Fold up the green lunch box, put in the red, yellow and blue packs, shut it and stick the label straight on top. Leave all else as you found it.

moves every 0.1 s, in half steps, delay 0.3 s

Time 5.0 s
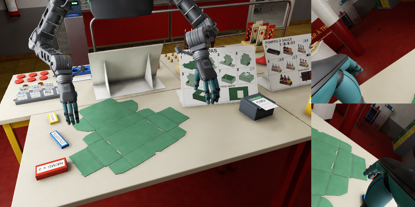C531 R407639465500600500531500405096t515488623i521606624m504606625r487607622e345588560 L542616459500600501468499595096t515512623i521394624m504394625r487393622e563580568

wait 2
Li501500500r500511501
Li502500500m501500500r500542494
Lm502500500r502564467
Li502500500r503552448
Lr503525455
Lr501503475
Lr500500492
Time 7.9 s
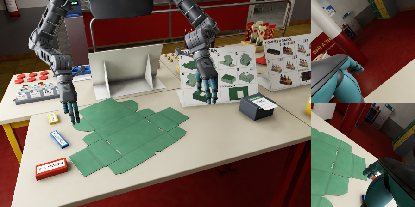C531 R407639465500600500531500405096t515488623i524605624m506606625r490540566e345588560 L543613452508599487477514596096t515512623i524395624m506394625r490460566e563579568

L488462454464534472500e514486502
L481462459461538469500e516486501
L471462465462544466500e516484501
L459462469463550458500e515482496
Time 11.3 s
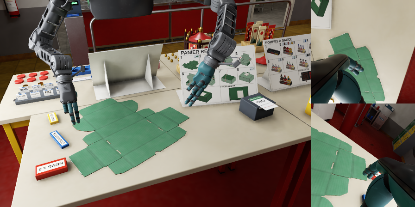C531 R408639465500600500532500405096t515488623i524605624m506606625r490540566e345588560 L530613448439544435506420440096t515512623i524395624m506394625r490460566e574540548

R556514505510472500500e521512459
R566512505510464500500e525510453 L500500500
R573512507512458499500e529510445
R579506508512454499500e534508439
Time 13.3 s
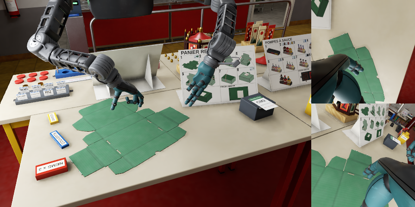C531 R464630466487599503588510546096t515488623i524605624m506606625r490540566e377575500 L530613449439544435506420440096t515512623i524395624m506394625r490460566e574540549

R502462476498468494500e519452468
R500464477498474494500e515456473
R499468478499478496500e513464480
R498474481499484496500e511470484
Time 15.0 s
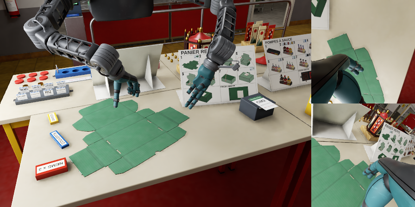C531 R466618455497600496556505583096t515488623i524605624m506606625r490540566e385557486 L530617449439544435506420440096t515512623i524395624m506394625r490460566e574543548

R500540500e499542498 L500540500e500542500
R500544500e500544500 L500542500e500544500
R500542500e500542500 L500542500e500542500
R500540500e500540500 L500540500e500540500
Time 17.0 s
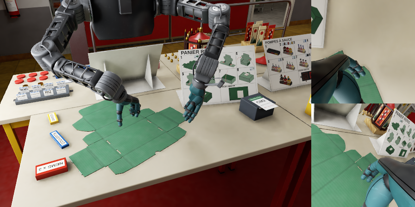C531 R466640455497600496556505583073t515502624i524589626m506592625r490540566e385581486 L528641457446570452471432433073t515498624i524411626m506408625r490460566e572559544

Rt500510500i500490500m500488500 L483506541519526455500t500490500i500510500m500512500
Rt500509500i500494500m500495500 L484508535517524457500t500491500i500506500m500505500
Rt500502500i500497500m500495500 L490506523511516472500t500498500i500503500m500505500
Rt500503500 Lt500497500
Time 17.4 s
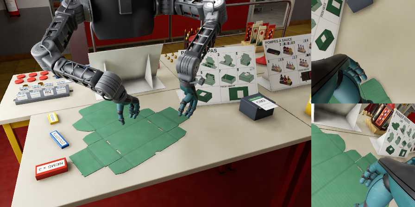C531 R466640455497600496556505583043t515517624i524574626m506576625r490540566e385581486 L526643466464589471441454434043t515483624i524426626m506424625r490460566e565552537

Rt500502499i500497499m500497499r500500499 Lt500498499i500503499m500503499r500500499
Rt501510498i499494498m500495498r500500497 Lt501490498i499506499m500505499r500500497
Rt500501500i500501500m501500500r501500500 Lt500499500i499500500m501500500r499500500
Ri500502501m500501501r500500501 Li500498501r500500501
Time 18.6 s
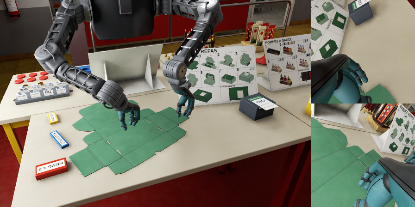C531 R466650455497600496556505583030t515524624i523569626m506569625r490540566e387584487 L525649470477595480428469437029t515475624i524431625m507431625r490460566e558552532

R502538499 L500542497e486526495
R499532498 L494528495
R500526500 L485508487
R497526500i500501500 L478508484i500497500
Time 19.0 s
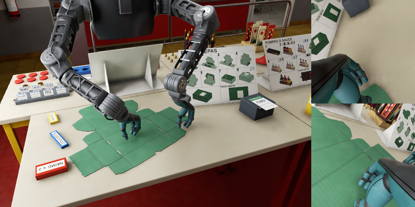C531 R466662455497600496556505583030t515524624i523569626m506569625r490540566e391589489 L526662470477595480428469437029t515475624i524431625m507431625r490460566e555559530

R497526500498500501500 L478508487i500497501
R496524501 L484508492i500497501m500500501
Ri499503501 Li500498501
Ri499504502m500503502
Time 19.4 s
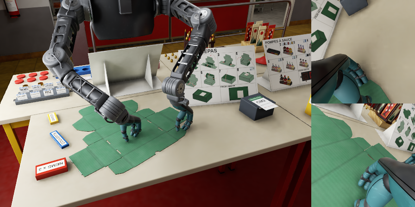C531 R466664455498600497556504583029t515524624i524568624m506569625r490540566e393590489 L524664468478595480428470437029t515475624i524432624m507430625r490460566e551562529

Ri498504502 Lm500503500
Li501499501
R494526499i498505502m500504502 L489506498m500504500
R496530498 L489496498i501500501
R496532498i498505502m501504502 L490486497496500505500m499505500
Ri498505502 L490476497495500506500m499506499
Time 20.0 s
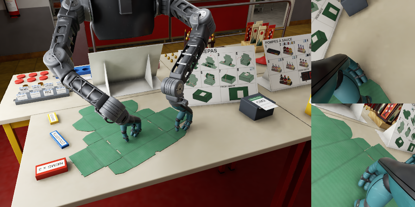C531 R467664455498600498555503583029t515524624i524567624m506568624r490540566e393590489 L523663468478596481428471437031t515476624i523430625m506428625r490460566e550562528

Ri498505503m501504503 L492468496493500508500i500502500m499508498
Ri498506503 L488462494493500508500m499510498
R496534501 L483462491495500506500i499503499m499511497
Rm500505502 L480464487496500508500i499504499m499512497
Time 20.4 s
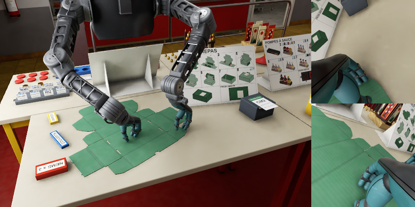C531 R466664455498600498555502583029t515524624i524568625m506569625r490540566e394590489 L523661467477595480428469437034t515476624i524428626m506426627r490460566e551561529

L478470487m500513496
Ri498507501 L478474487495502506500i500501500m500515496
L484490492i500499500m500515496
Ri497508501 L497510502500500500500m500514496
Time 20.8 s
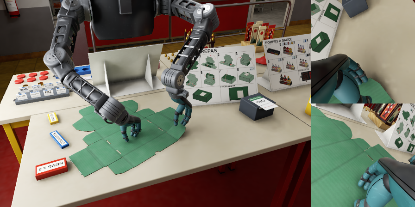C531 R467664455498600499555502583029t515524624i524568626m507569626r490540566e394590489 L521654466474594477430465438033t515476624i524431626m506425627r490460566e554557530

Rm500505502 L507530512503500498500
L511538514503500498500i501495501
R497534502 L511534514502500499500i501494501
L511524514502500499500i501493501
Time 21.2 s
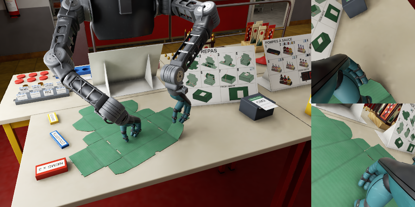C531 R466664455498600499555502583030t515524624i524568625m506569625r490540566e394590489 L520651465473593476430464439028t515476624i523435625m506430625r490460566e554555530

Ri499507502 L511522514502500499500m499511497
L513532513502500496500i500499500m500497501
Ri500506502 L506536508502500496500i500502500m500491503
L497530500m500491503
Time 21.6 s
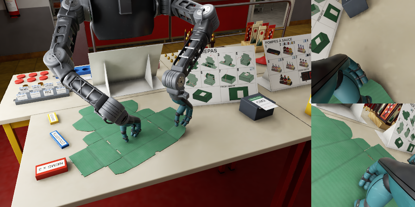C531 R466664455499600498555502583031t515524624i522570625m506570625r490540566e394590489 L523657468475594479429467438026t515476624i524430625m506438623r490460566e554558530

L491516494m500494502
Rm500503502 L487508490m500496501
Ri500506502 L483506491
Li500501500m501496502
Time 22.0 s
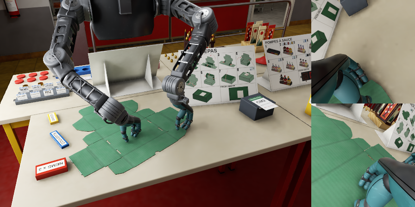C531 R466664454499600498555502583031t515524624i523570626m507570625r490540566e394590489 L524663468477595480428469438029t515476624i524430626m506433624r490460566e552562529

L490510497500500503500
Ri500508501 Li499506499
Li499507499
Rm499504502 L492508499i499508499
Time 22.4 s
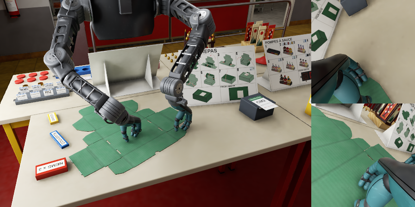C531 R467664455499600499555502583030t515524624i523568626m507569625r490540566e394590489 L522663467478596480428471437032t515476624i524426626m506430625r490460566e550562528

L490500497
Ri500509502 L489492496i499509499
Ri501509502m499505502 L489482496495500506500i499510499
L489470496493500508500i499512498
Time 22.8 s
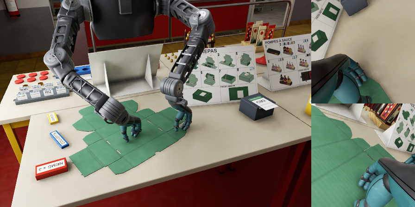C531 R467664455499600498555502583030t515524624i523568625m507569625r490540566e394590489 L522663467478596481428471437032t515476624i524427626m506430625r490460566e549563528

L488464494493502508500i499515497m499502499
L484464492495502506500i499516497
L482466489495502506500i498517497
L480470487495502506500i498518496m500501500
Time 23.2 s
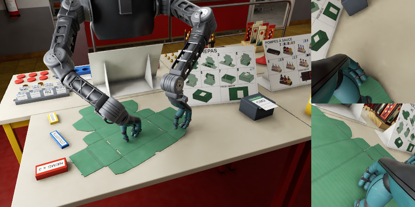C531 R467664455499600498555502583030t515524624i524569625m506569625r490540566e394590489 L522659466476595479429468437034t515476624i524424627m507428626r490460566e551561529

Ri500509502 L478476487495502506500i498519496
Ri500510502 L479482489495502506500i498519496
L489502498498502504500i498516496
L500522510503502500500
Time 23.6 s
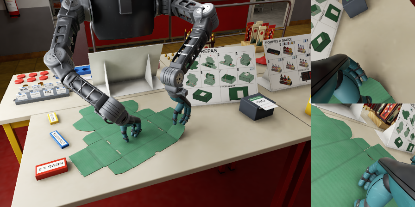C531 R467664454499600498556502583030t515524624i524569625m506569625r490540566e394590489 L520652465474594477430465438032t515476624i524427626m506430625r490460566e553557529

Rm500504503 L508538517504502499500
L508542517503502500500i499509498m501495501
L506534518502502499500i499508498m501495502
L505526516502500499500i499508498m501495502
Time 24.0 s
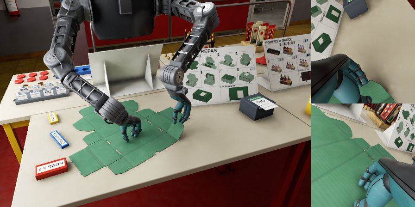C531 R467664454499600498556502583030t515524624i524569625m506570625r490540566e394590489 L521652465474594477429466438026t515476624i523435624m506434624r490460566e554556529

L504530512503500498500i499507498
Ri500510502 L503540510i499504499m499500500
Rm501504502 L495536504502502499500i500502499m499502499
L489524496i500501499
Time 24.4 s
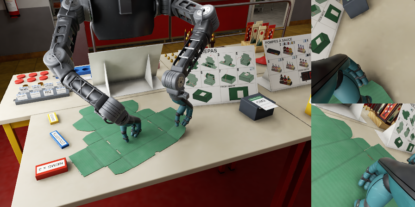C531 R467664454499600498555502583031t515524624i524569625m506570625r490540566e394590489 L523657468476595479429468437027t515476624i523437624m507429626r490460566e554558530

L484512489i500498500
L482506489i501493502
L484504492i501493502m501505500
Lm501508499
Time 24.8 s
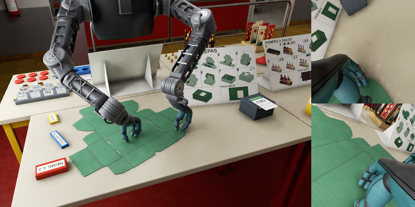C531 R467664454499600498556502583031t515524624i524570625m506570625r490540566e394590489 L523663467477595480428470437027t515476624i523439623m506428626r490460566e551563529

Lm501511499
Li500498500m500512498
Ri499511502 Li500497500m500514498
L489504496i500497501m500515498
L489496496i500497501m500516498
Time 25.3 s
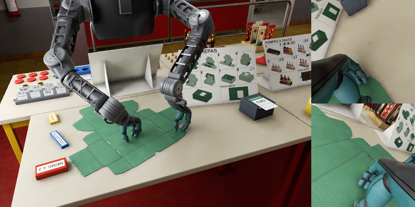C531 R467664454499600498556502583030t515524624i524569625m506570625r490540566e394590489 L522663467478596481428471437033t515476624i524433625m506423626r490460566e549563528

L488486494496500505500i500497501m500517497
L488478494493500508500i500499500m500519496
Ri499511502 L486468491492500509500i500501500m499521494
L483464491492500509500m499523493
L479466489493500508500m499523492
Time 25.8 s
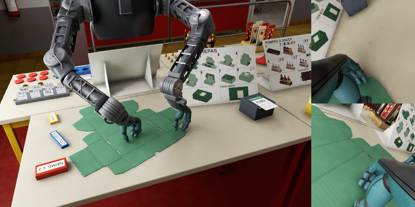C531 R467664454499600498556502583030t515524624i524569625m506569625r490540566e394590489 L522661466477596481428470437035t515476624i524429626m507422628r490460566e549563528

L476470488493500508500m499524492
L473474485m498523492
Rm500505502 L472480486493500508500m498522492
L478494491496500505500
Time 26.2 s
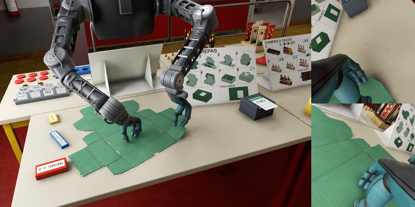C531 R467664454499600498556502583030t515524624i523569626m507569625r490540566e394590489 L521654465475594478429466438032t515476624i524431626m507427626r490460566e553559529

L496514508501500502500i501494501m499510497
L520524520505500496500i500499500m500488505
Ri500508502 L527532525504500495500m501484506
L521530521502500496500m501486505
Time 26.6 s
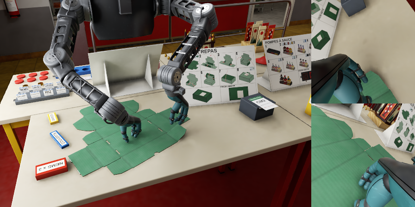C531 R467664454499600498556502583032t515524624i523571626m506570626r490540566e394590489 L517651462472593476430463439021t515476624i524431626m506448619r490460566e552557529

Ri500508501 L519522521503500498500
Rm500503501 L516522518505500496500
Ri501507501 L511534514505500496500m500499500
L502538509502500496500
